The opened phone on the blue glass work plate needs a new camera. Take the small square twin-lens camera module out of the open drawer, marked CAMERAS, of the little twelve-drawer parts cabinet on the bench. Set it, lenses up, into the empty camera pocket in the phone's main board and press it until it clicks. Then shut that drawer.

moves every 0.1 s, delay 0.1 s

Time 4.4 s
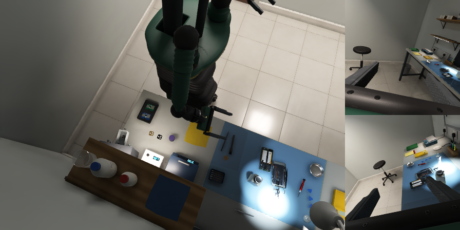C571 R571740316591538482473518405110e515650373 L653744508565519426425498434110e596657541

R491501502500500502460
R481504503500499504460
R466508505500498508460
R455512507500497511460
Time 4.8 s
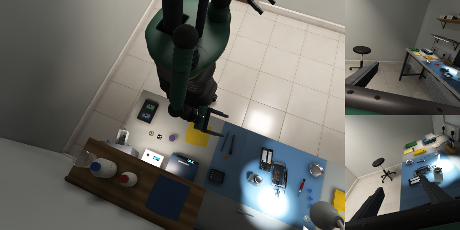C571 R566742317589542483474517405080e515650374 L653744509565519426425497434110e596657541

R448514508501497512460
R446514508501497512471
R446514508501496512500
R446514507500496513500
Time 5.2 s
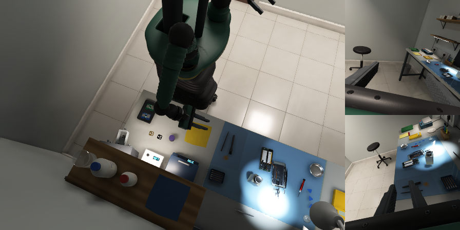C571 R544748321581556486475513404030e511650375 L653744509565519426425498434110e596657541

R446515507500496513500
R446514508501497513500
R445514508501497513500
R445514508500497513500
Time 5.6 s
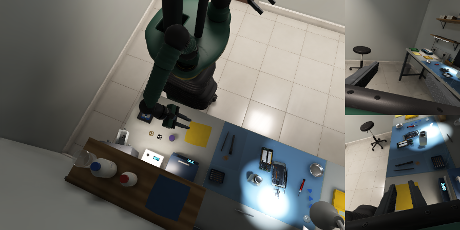C571 R521754324570571490477509403030e507651375 L653744509565519426425498434110e596657541

R445514508500496513500
R445514508501496514500
R445514507501497514500
R445514507500497513500
